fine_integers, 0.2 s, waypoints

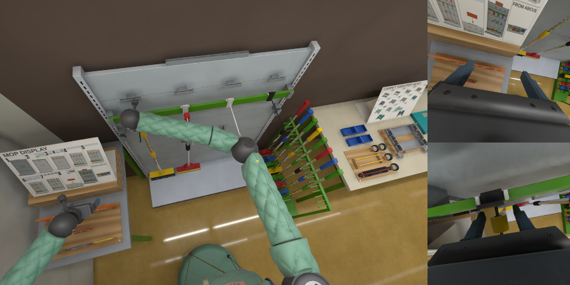R 940 195 374, 43 -2 -90, -5 -100 0, 60. L 622 504 290, 51 -2 -86, -5 -100 0, 102. Base. Camera 339 67 1355, 37 -20 -91, -28 -95 9
93983,19531,37377,30511,-688,6908,5979,62181,50436,29040,30205,-721,8212,10190,0,0,0

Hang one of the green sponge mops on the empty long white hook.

93930,19510,37576,30509,-691,6908,5979,62186,50416,29056,30196,-717,8218,10243,5,3,-1
